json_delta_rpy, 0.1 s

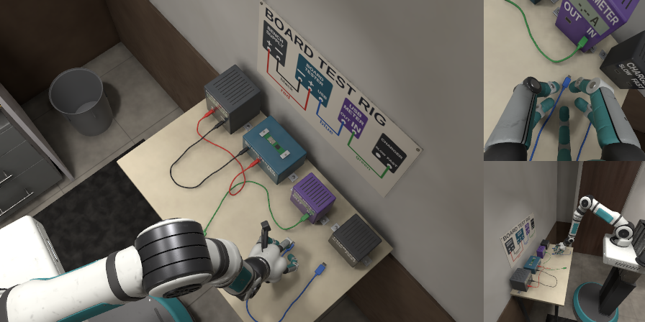R 617 -80 50, 57 14 -81, -1 -98 -18, 37, tips 0 -26 147, 25 -8 147, 16 22 147, -15 21 147, -25 -8 147. Base. Camera 385 -274 1369, 20 33 -92, 85 -53 -1

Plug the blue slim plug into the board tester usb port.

{"arm": {"position": {"x": 6.9, "y": 1.4, "z": -1.4}, "grip": 0.24}}
